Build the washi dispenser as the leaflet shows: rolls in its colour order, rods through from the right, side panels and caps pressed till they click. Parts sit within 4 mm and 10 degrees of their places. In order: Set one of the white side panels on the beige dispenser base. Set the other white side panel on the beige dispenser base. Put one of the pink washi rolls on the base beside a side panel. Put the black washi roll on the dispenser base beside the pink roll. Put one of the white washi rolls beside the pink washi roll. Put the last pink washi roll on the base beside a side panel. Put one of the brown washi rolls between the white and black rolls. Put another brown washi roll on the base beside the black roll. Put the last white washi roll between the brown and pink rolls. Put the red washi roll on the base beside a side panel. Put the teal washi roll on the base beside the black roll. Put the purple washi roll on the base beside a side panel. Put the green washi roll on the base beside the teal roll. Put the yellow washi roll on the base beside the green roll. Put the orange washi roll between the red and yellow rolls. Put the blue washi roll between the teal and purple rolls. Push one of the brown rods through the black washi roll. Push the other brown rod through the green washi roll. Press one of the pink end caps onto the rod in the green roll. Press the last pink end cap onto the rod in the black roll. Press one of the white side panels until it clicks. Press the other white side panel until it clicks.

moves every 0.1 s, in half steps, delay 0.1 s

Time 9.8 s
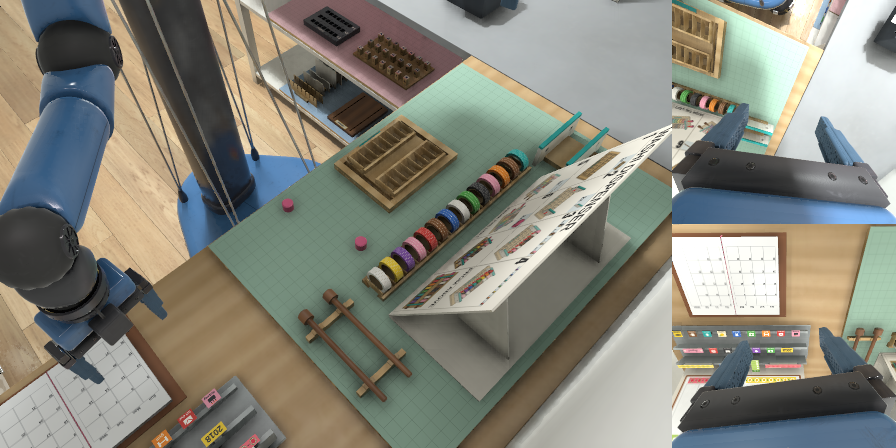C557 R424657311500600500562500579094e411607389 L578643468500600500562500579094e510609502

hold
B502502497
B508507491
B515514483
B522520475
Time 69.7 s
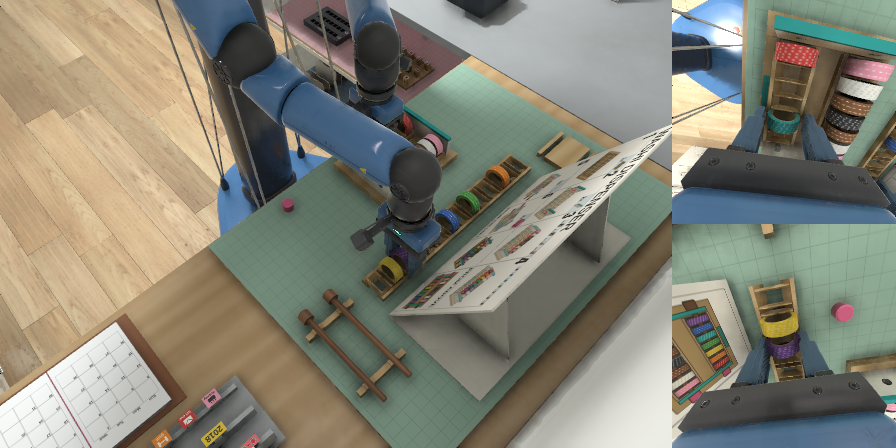C557 R519700362500600500434500575042e459628413 L510693425500600500566500425052e504640505

R500436502 L519464485
R498426504 L540482467
R495432512 L558494451
R490448529 L570498442
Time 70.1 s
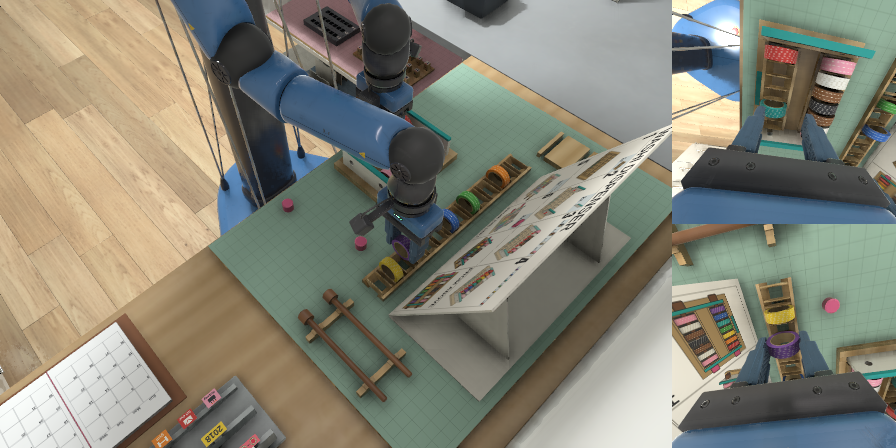C557 R519689363500600499434501575042e457629414 L515685422500600500566500425052e505639500

R487466545 L577498436
R481484568 L579498434
R475494586 L579498434
R471500596 L577498436
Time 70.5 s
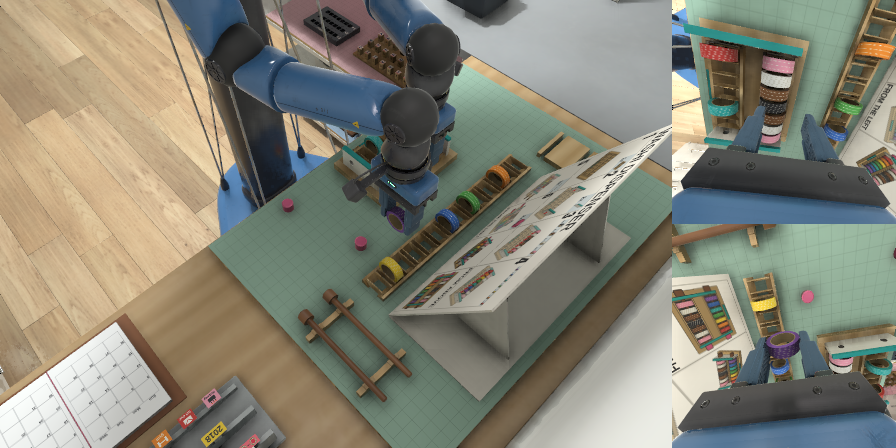C557 R517680373500600499434500575042e453633420 L531685408499600500566501425052e511635485

R471500598 L575500438
R471502598 L562508449
R469502599 L545516462
R469502599 L528532476
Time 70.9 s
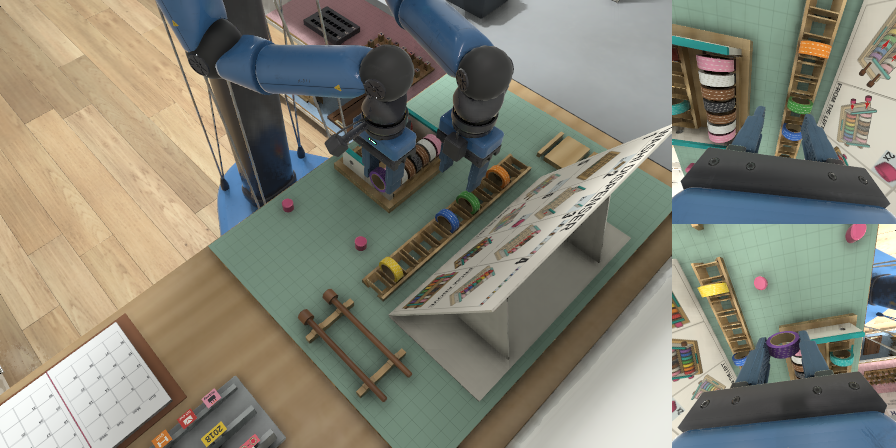C557 R510680394500600499434501575042e442638432 L547686395499600500566501425052e520627470

R471500594 L513542487
R476504580 L504528498
R483508562 L500508500
R489520539
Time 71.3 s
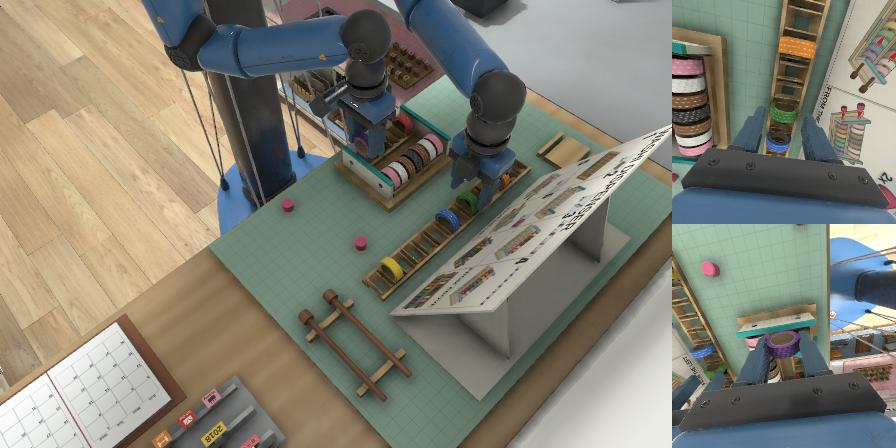C557 R504681414500600499434501575042e431640439 L551693392500600500566501425052e523624465

R495530518
R498522506 L500502500
R500508500
hold
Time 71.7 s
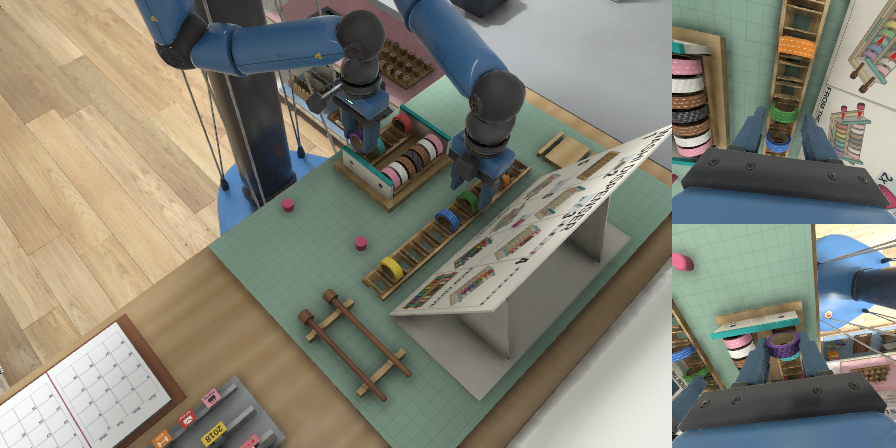C557 R503685419500600500434500575042e427640441 L551693391500600500566500425052e523624465

hold
R500514502 L500512502
R500532502 L502526502
R498538500 L502530502
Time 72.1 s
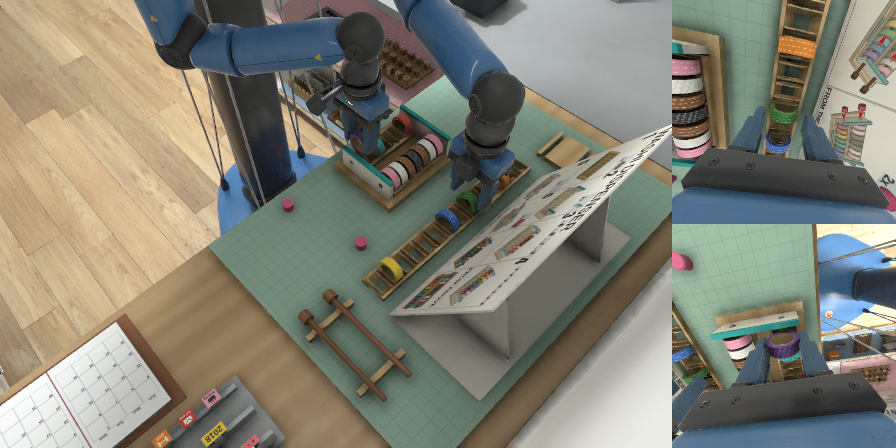C557 R503688419500600500434500575042e427640441 L551695392500600500566500425052e523624465

R500536500500500498500 L502528502500498500500
R500530500 L502516502
R498522500
R498510500 L500500500
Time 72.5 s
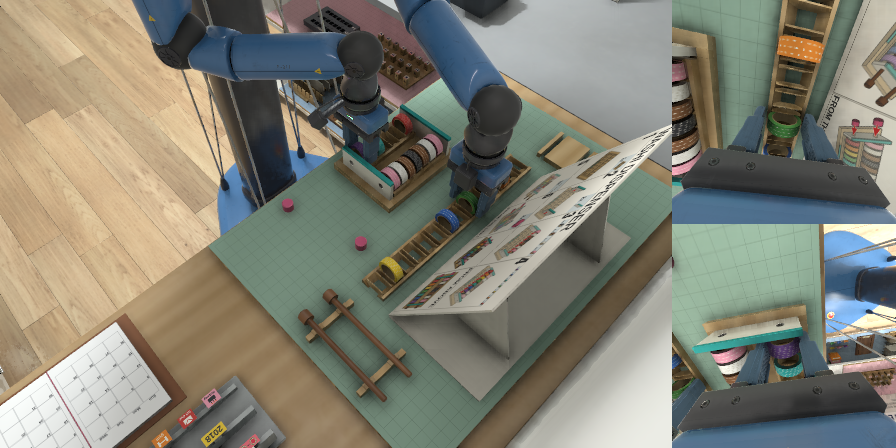C557 R503695419500600500434500575042e426640441 L552700392500600500567500426052e523623464

R500502500
hold
R500500500500500500514 L500498500500500500487
R500498500500500500510
hold
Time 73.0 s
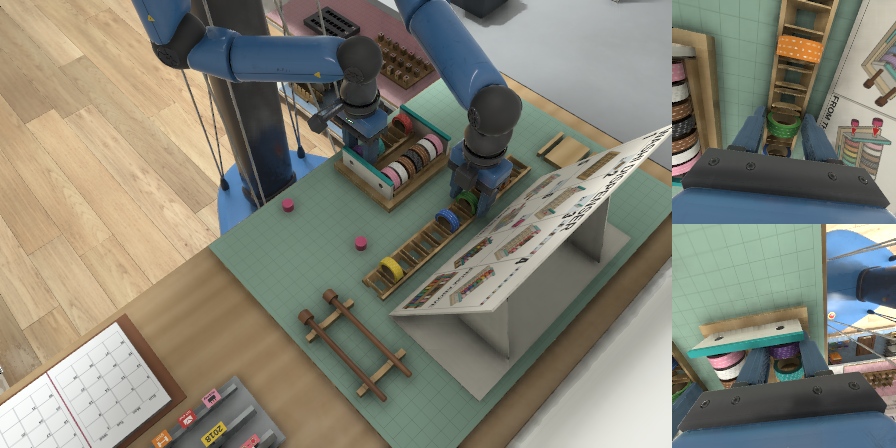C557 R503696419500600500434500575042e426640441 L552700392500600500567500426052e523623464

hold
hold
hold
R500496500 L500494500
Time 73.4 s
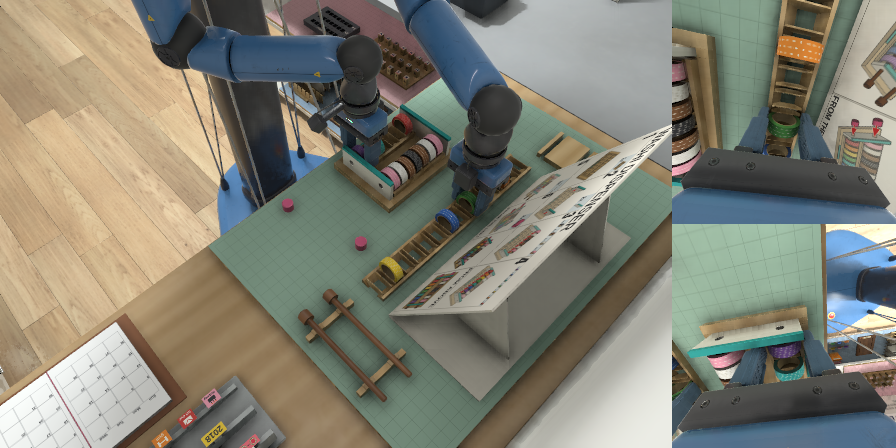C557 R503696419500600500434500575052e426640441 L552700392500600500567500426042e523623464

R500472500 L500464500
R502450500 L498432502
R501450492 L494422506
R502462478 L487430513
